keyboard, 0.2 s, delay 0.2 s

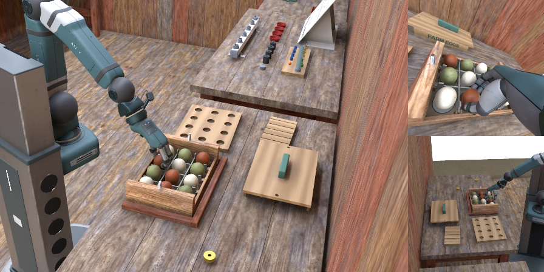R -85 803 1121, 15 98 14, 67 1 -74, 34, tips 15 21 124, 22 70 126, 4 71 125. Base. Camera 858, 3 54 84, 100 -6 0

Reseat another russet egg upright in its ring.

> z7 thumb 0 -5 0 index 0 5 0 middle 0 4 0
